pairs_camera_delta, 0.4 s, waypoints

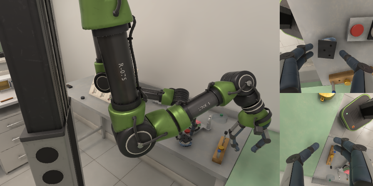R 360 183 624, -1 91 41, -96 -12 25, 37, tips 0 -27 145, 12 26 147, -12 26 147. L 232 218 935, -3 91 40, 85 -19 49, 68, tips 0 43 145, 12 -42 147, -12 -42 147. Base. Camera 639, 0 -91 -41

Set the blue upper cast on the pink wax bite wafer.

R: position x=+0 y=+0 z=+0 grip=+1 thumb thumb_x=+0 thumb_y=+0 thumb_z=+0 index index_x=+0 index_y=+0 index_z=+0 middle middle_x=+0 middle_y=+0 middle_z=+0 | L: position x=+0 y=+11 z=+5 rotation rx=+0.0 ry=+0.1 rz=-0.1 grip=-1 thumb thumb_x=+0 thumb_y=-2 thumb_z=+0 index index_x=+0 index_y=+2 index_z=+0 middle middle_x=+0 middle_y=+2 middle_z=+0 | base forward=+0 left=+0 turn_left=+0.0
